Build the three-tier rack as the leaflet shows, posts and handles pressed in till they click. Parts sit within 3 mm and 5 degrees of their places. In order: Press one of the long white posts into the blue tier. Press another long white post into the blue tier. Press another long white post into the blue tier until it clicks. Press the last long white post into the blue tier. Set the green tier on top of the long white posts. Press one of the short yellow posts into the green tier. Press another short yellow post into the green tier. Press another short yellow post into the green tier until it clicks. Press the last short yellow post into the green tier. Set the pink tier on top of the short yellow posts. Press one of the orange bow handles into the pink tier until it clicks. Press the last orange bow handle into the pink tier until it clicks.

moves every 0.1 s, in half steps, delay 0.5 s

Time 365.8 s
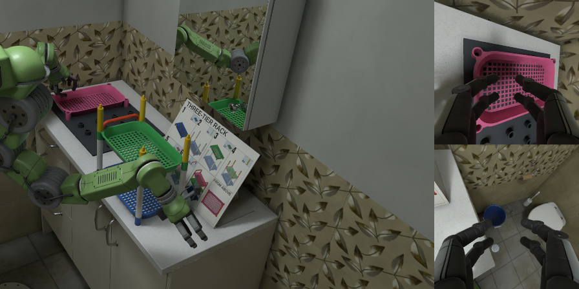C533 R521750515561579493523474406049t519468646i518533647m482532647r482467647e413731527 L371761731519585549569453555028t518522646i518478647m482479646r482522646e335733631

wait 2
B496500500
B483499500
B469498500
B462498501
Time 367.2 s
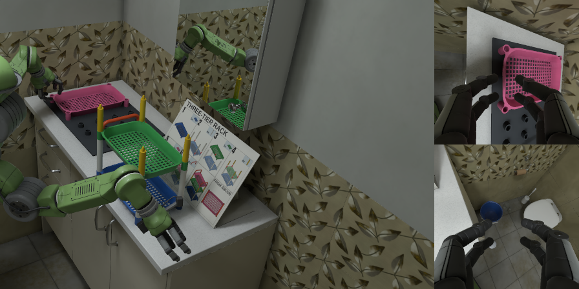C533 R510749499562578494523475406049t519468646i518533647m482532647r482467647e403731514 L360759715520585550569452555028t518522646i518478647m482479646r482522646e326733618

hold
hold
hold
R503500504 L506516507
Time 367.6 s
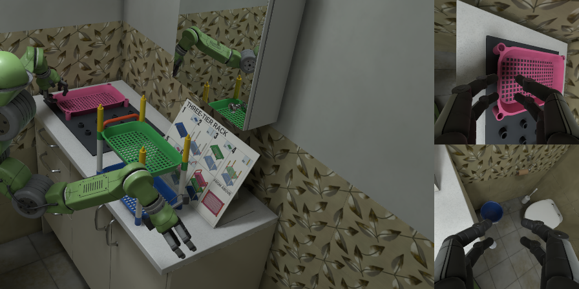C533 R513751503561579492523473406049t519468646i518533647m482532647r482467647e404731515 L363762719519586548569454555028t518522646i518478647m482479646r482522646e326733619

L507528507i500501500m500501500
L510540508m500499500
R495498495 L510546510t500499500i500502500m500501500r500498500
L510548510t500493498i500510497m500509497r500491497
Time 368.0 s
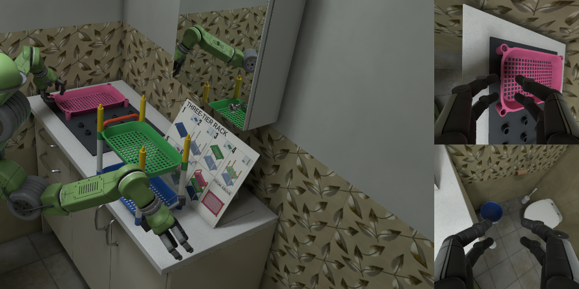C533 R512750502561579493523474406049t519468646i518533647m482532647r482467647e403731514 L362761717519585549569453555028t518522646i518478647m482479646r482522646e326733619

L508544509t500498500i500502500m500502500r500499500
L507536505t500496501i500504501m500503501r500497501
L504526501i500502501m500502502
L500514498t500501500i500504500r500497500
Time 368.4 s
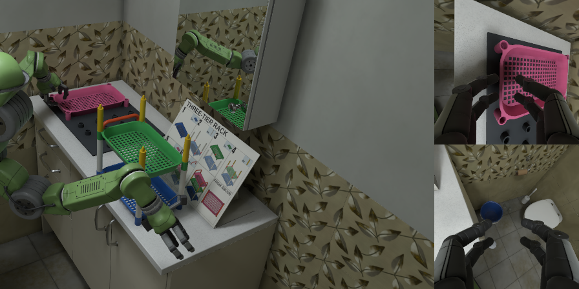C533 R512750502561579493523474406049t519468646i518533647m482532647r482467647e403731514 L365769720519585548569453555027t518522646i518479647m482479646r482522646e327733619

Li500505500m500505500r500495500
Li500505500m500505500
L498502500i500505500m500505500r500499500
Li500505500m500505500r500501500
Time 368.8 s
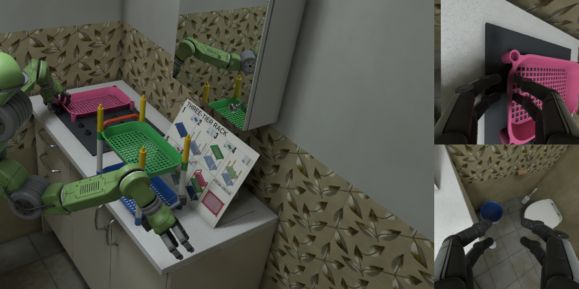C533 R512750502561579493523474406049t519468646i518533647m482532647r482467647e403731514 L367777722519585549569453555019t518519647i518484647m482483647r482518646e328734619

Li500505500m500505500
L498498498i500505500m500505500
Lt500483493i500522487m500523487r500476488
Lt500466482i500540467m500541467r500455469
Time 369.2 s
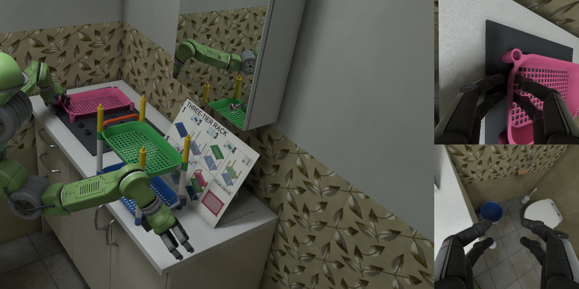C533 R512750502561579493523474406049t519468646i518533647m482532647r482467647e403731514 L366778721519585549569453555015t518520647i518490647m482489647r482515647e328734619

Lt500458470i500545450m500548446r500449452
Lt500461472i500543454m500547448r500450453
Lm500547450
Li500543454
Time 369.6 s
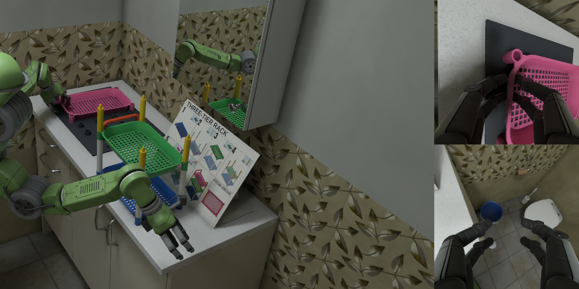C533 R512750502561579493523474406049t519468646i518533647m482532647r482467647e403731514 L366778722519585549569453555003t518518646i518499644m482496646r482512645e328734619

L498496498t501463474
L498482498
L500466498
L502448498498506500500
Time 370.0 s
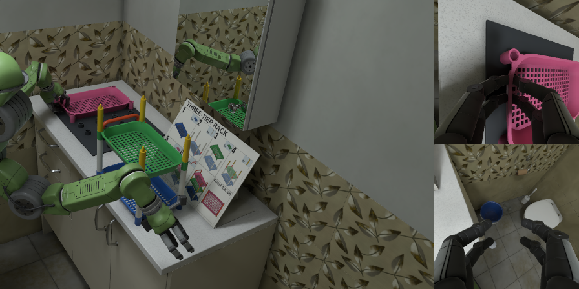C533 R512750502561579493523474406049t519468646i518533647m482532647r482467647e403731514 L366778722519585549569453555000t518514644i518501643m482498644r482510644e328734619

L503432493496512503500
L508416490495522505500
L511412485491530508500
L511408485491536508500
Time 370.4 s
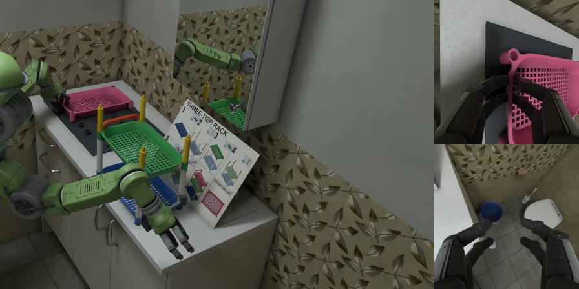C533 R512750502561579493523474406049t519468646i518533647m482532647r482467647e403731514 L366775722519585549569453555000t518514644i518500643m482498644r482510644e328734620

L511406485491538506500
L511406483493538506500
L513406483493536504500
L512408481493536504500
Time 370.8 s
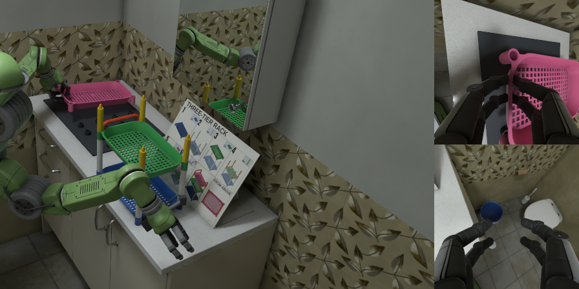C533 R512750502561579493523474406049t519468646i518533647m482532647r482467647e403731514 L368759719522588542579459546000t518514644i518500643m482498644r482510644e329728624

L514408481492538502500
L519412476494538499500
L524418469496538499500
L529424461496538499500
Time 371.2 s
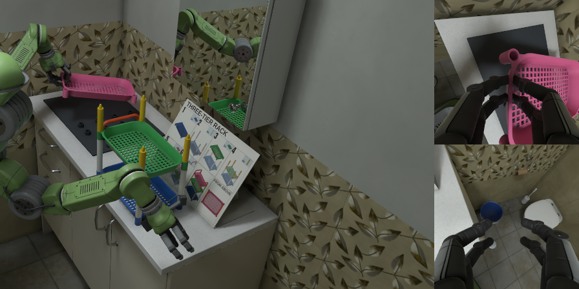C533 R512750502561579493523474406049t519468646i518533647m482532647r482467647e403731514 L371740716527591530590465525000t518514644i518500643m482498644r482510644e331717632

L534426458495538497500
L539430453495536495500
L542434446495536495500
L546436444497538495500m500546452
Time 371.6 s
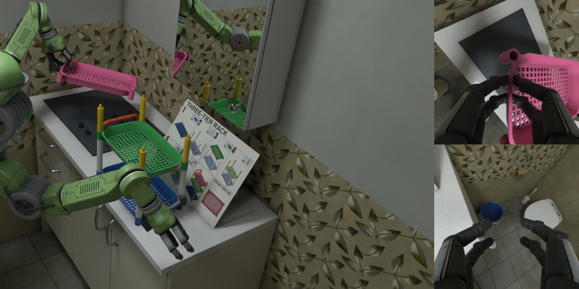C533 R512750502561579493523474406049t519468646i518533647m482532647r482467647e403731514 L376722711533593518594467500000t518514644i518500643m482498644r482510644e333703637

L548438443498538492500
L547440439498536490500
L548440437498536490500
Re502502500 L554446434498534490500e516446476
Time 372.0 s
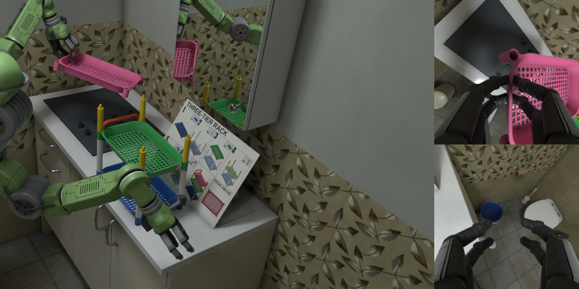C533 R512750502561579493523474406049t519468646i518533647m482532647r482467647e403731514 L384707701538593505590465476000t518514644i518500643m482498644r482510644e336690637

L559456429498530488500
L562468422498526490500
L565480419498522492500
L565490419498516492500
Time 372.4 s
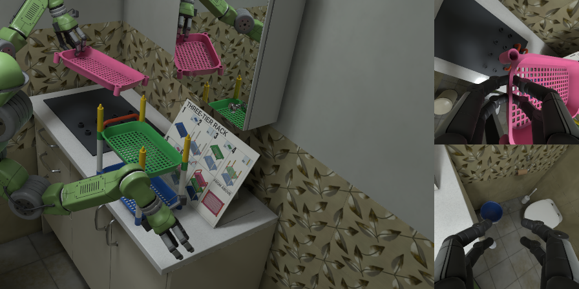C533 R512750502561579493523474406049t519468646i518533647m482532647r482467647e403731514 L395694688542590494579460453000t518514644i518500643m482498644r482510644e340679633

L565500419499510494500e531520471
L565504419499508494500e530518465
Re504502499 L565506419499508494500e533524471
L565508417499508496500
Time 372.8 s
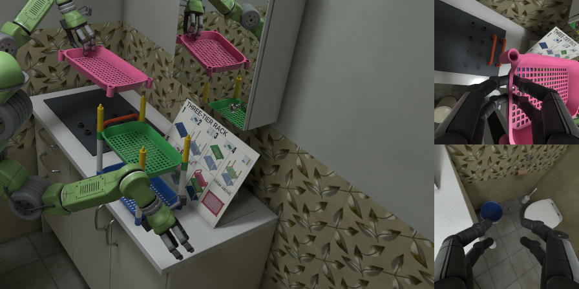C533 R512750502561579493523474406049t519468646i518533647m482532647r482467647e403732514 L409687672545588485565456438000t518514644i518500643m482498644r482510644e345674627

L565510419497506496500
L565510419497506496500
L563512420499506496500
L560514424499506494500
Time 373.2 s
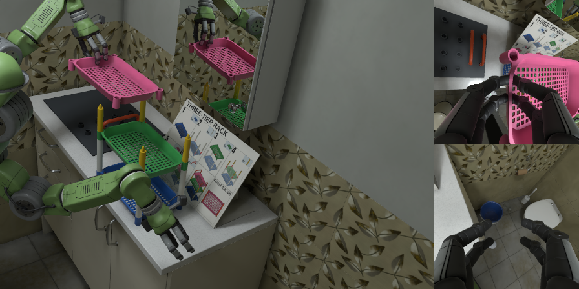C533 R512750502561579493523474406049t519468646i518533647m482532647r482467647e404732514 L424688654547586482559454434000t518514644i518500643m482498644r482510644e351678620

L552518434499506494500
L532524457
L512528481
L499518496
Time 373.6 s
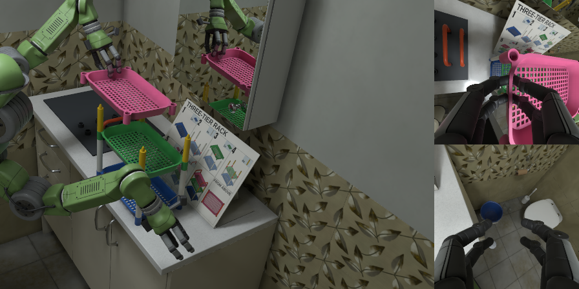C533 R512750502561579493523474406049t519468646i518533647m482532647r482467647e404732514 L439691637547586479555453431000t518514644i518500643m482498644r482510644e360683613

L494506501498502498500
hold
hold
hold
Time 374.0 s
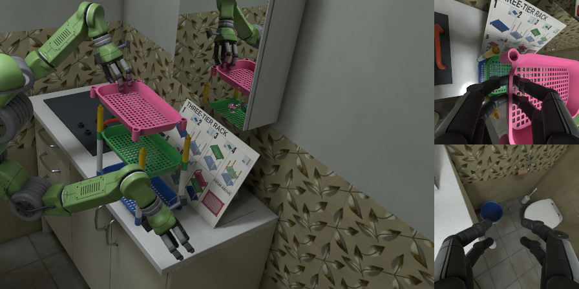C533 R512750502561579493523474406049t519468646i518533647m482532647r482467647e404732514 L448696627548585478552452430000t518514644i518500643m482498644r482510644e364689609

hold
L496496499
L494496499
hold
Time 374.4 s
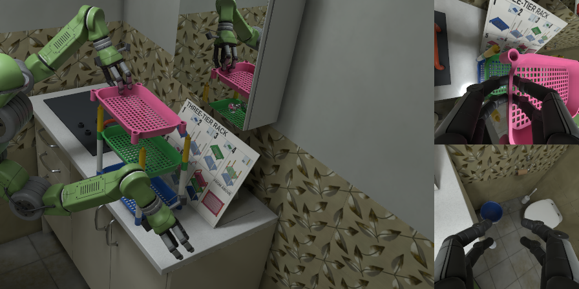C533 R512750502561579493523474406049t519468646i518533647m482532647r482467647e404732514 L448697627548584477552451429000t518514644i518500643m482498644r482510644e363690609

hold
Lt501463474i499543453r499450452
hold
L501500504500498498500
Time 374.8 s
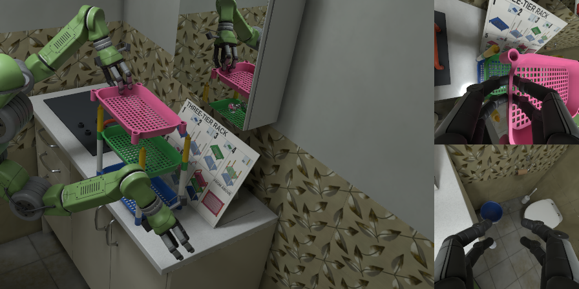C533 R512750502561579493523474406049t519468646i518533647m482532647r482467647e404732514 L448697627548584477552451429000t518514644i518500643m482498644r482510644e363689609

L509502513501496496500
L514504518
L516506519504498497500
L511506514504498497500
hold
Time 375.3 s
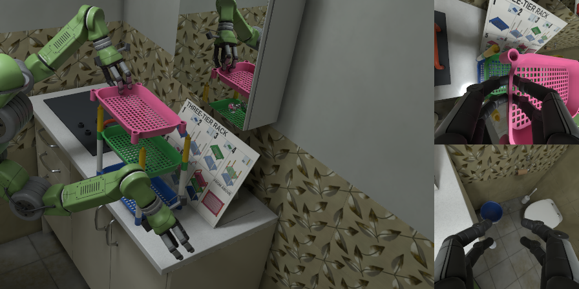C533 R512750502561579493523474406049t519468646i518533647m482532647r482467647e404732514 L448697627549584478552451430000t518514644i518500643m482498644r482510644e364690609

hold
L496496499
hold
hold
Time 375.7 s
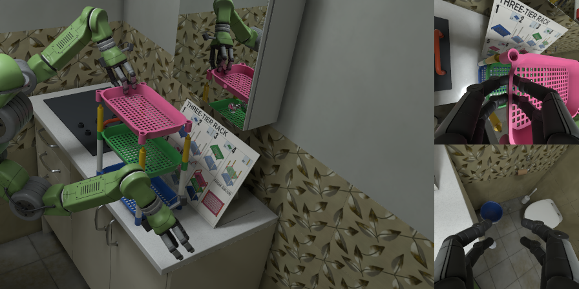C533 R512750502561579493523474406049t519468646i518533647m482532647r482467647e404732514 L452699631550584481552452429000t518514644i518500643m482498644r482510644e365690610

L496504501498500498500i499544453m499546453r499450452
L496510501
L496516501
L496516499
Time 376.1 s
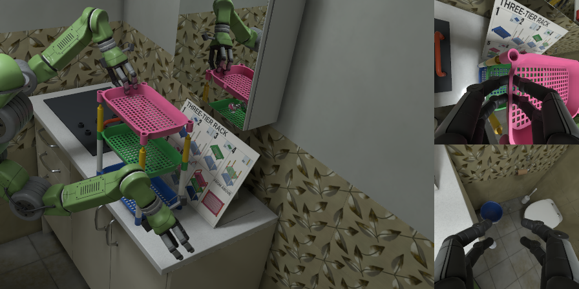C533 R512750502561579493523474406049t519468646i518533647m482532647r482467647e404732514 L452699631551584481552452429000t518514644i518500643m482498644r482510644e365690610

L496516499
L496516499
L496518499
L496514501
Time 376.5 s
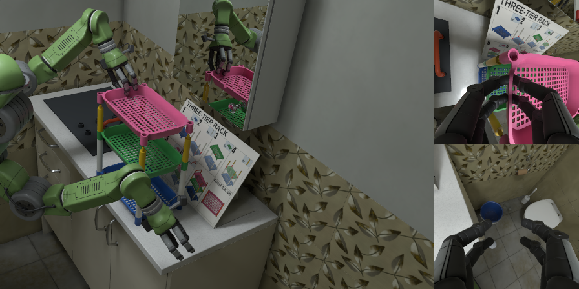C533 R512750502561579493523474406049t519468646i518533647m482532647r482467647e404732514 L452701631551584480552452430000t518514644i518500643m482498644r482510644e365692610

L496508501
hold
hold
hold
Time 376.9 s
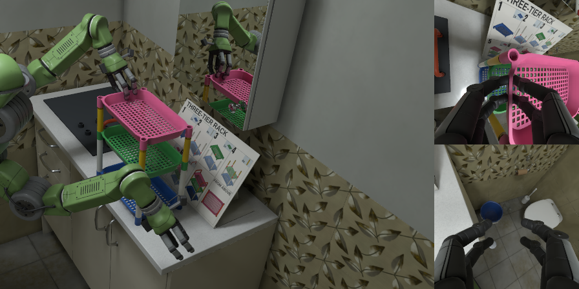C533 R512750502561579493523474406049t519468646i518533647m482532647r482467647e404732514 L452705631551584480552452430000t518514644i518500643m482498644r482510644e364695610

L496498501
hold
hold
hold
L496500499500500500500t500476487i499531475m499533476r499463475
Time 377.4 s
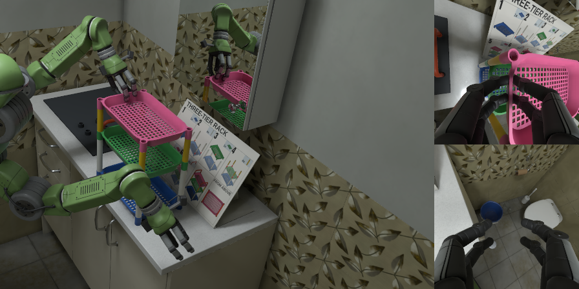C533 R512750502561579493523474406049t519468646i518533647m482532647r482467647e404732514 L452706631551584481552452430000t518514644i518500643m482498644r482510644e364695610

Lt500496498i500507497m500507497r500492497
Lt500501500i500499500m500499500r500500501
L498500500t500501500i500499500r500501500
Lt500501500i500499500m500499500
Lt500501500i500498500m500498500r500501499
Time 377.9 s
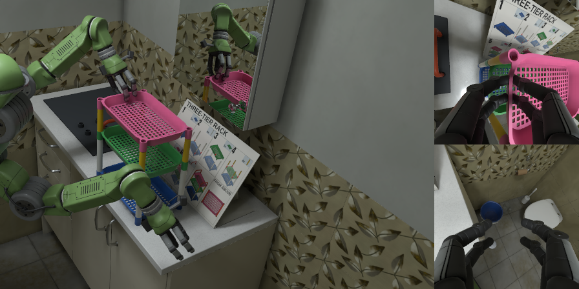C533 R512750502561579493523474406049t519468646i518533647m482532647r482467647e404732514 L452706631551584481552452429000t518514644i518500643m482498644r482510644e364695610

Lt500507500i500489501m500489501r500506500
Lt501510501i500479502m500481501r500509501
Lt500507501i500483502m500485501r500507501
Lt500501501i500490502m500492501
